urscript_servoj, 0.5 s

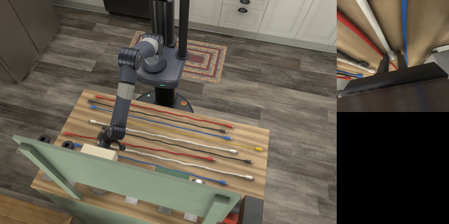R joints -1 63 58 -38 64 108, 645 -118 16, 1 -56 -83, 100 2 0, 23. Torso joints 578. Base. Camera 1154 400 1288, -52 -15 -84, -26 97 -1
servoj([-0.0094, 1.1061, 1.0147, -0.6678, 1.1201, 1.8909])
rq_move(201)
set_torso([0.578])
set_base([0.000, 0.000, 0.0000])

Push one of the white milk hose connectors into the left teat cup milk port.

servoj([-0.0094, 1.1049, 1.0148, -0.6658, 1.1220, 1.8874])
rq_move(254)
set_base([0.000, 0.000, -0.0002])
